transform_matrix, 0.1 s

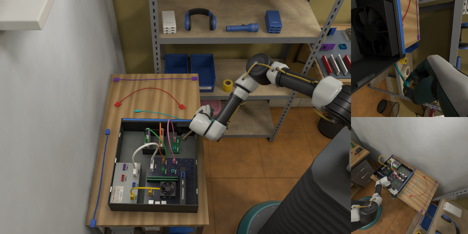R 82 -610 94, -59 26 -76, -35 -94 -5, 0, tips 14 38 123, 16 60 126, 6 45 64, -10 43 57, -22 42 52. Base. Camera 746 -129 1215, -40 -44 -81, -74 68 0
matrix: 0.729 -0.346 -0.591 0.082 -0.236 -0.937 0.257 -0.610 -0.643 -0.048 -0.765 0.094; gripper: 0.000; thumb: 0.014 0.038 0.123; index: 0.016 0.060 0.126; middle: 0.006 0.045 0.064; ring: -0.010 0.043 0.057; little: -0.022 0.042 0.052
base: 0.000 0.000 0.000

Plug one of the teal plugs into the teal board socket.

matrix: 0.803 -0.189 -0.565 0.125 -0.187 -0.980 0.063 -0.617 -0.565 0.055 -0.823 0.114; thumb: 0.016 0.051 0.119; index: 0.018 0.046 0.121; middle: 0.006 0.045 0.063; ring: -0.011 0.043 0.057; little: -0.021 0.041 0.052
